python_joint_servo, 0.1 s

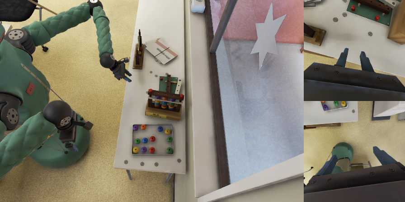R joints 7 118 20 128 128 -92 42, 471 -404 384, 0 0 -100, 0 -100 0, 110. L joints 84 45 -88 129 51 -85 81, 694 95 81, 57 -4 -82, -8 -100 -1, 37. Torso joints 463. Base. Camera 731 -737 1221, 7 49 -87, 99 -10 3
right.servo_j([0.116, 2.053, 0.346, 2.241, 2.230, -1.601, 0.738])
right.gripper.move(0.110)
left.servo_j([1.467, 0.781, -1.537, 2.245, 0.882, -1.480, 1.407])
left.gripper.move(0.037)
torso.move(0.463)
base.move(0.000, 0.000, 0.000)

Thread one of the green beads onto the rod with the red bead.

right.servo_j([0.119, 2.059, 0.352, 2.233, 2.240, -1.607, 0.735])
left.servo_j([1.485, 0.642, -1.548, 2.202, 0.882, -1.546, 1.511])
torso.move(0.457)
